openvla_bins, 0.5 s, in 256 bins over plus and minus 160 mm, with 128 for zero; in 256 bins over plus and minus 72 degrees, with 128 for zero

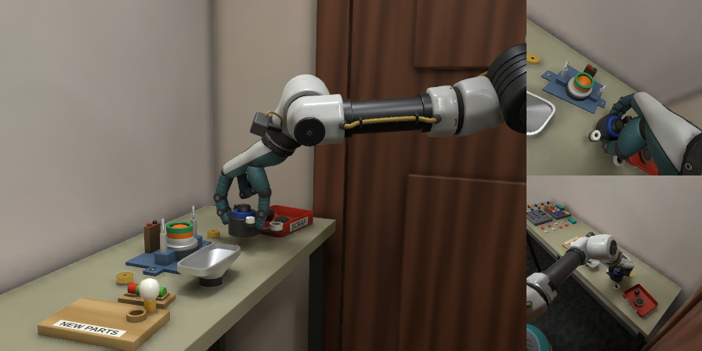R -33 72 895, -1 98 19, -85 -11 52, 46, tips 15 16 124, 24 76 125, 7 77 125, -10 42 56, -22 41 51. Base. Camera 284, 0 -98 -18

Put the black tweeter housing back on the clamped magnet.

117 74 111 128 155 133 83 129 128 127 128 128 128 128 128 128 128 128 128 128 128 128 128 128 128
